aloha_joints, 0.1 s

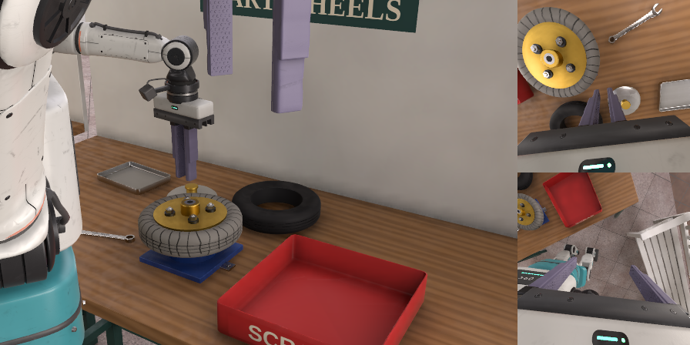R joints -1 138 46 93 148 -115 40, 280 -276 492, 0 0 -100, 0 -100 0, 128. L joints 113 67 -116 105 97 -84 -118, 437 365 125, 1 1 -100, -45 89 0, 18. Torso joints 362. Base. Camera 54 -747 620, 41 82 -39, 90 -44 1
[1.977, 1.169, -2.017, 1.827, 1.692, -1.463, -2.059, 0.14, -0.023, 2.414, 0.810, 1.623, 2.589, -2.011, 0.691, 1.00, 0.362, 0.000, 0.000, 0.000]

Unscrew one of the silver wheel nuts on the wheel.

[2.025, 1.132, -2.007, 1.968, 1.735, -1.481, -2.155, 0.14, -0.024, 2.417, 0.812, 1.616, 2.590, -2.014, 0.689, 1.00, 0.360, 0.000, 0.000, 0.000]
